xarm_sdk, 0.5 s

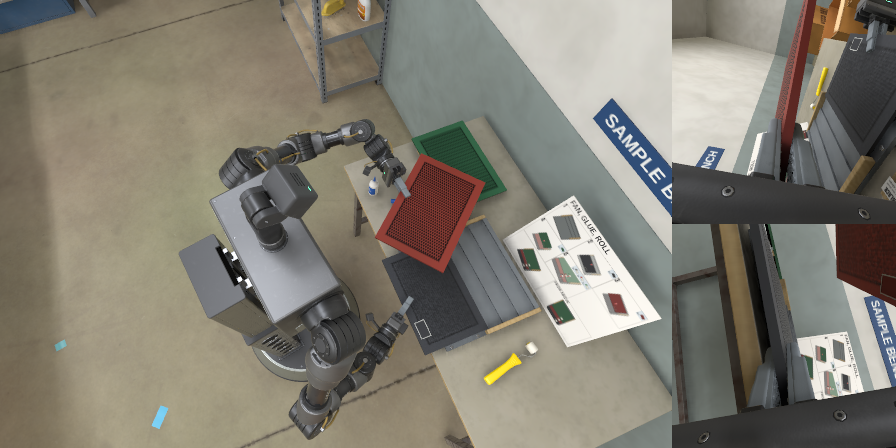R 368 -240 778, 92 39 2, -2 -1 100, 8. L 514 41 984, -8 -100 -2, -1 2 -100, 8. Base. Camera 37 -358 2161, 17 34 -92, 86 -51 -3
right.set_servo_cartesian([367.8, -239.5, 778.4, 88.9, 0.0, 112.9])
right.set_gripper_position(60)
left.set_servo_cartesian([513.9, 41.4, 984.4, -91.2, -0.9, 175.4])
left.set_gripper_position(60)
base.move(0.0, 0.0, 0.0)

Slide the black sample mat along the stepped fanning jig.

right.set_servo_cartesian([366.4, -239.4, 777.4, 89.9, 0.4, 112.9])
right.set_gripper_position(176)
left.set_servo_cartesian([512.7, 41.6, 987.0, -89.9, -0.2, 175.4])
left.set_gripper_position(0)
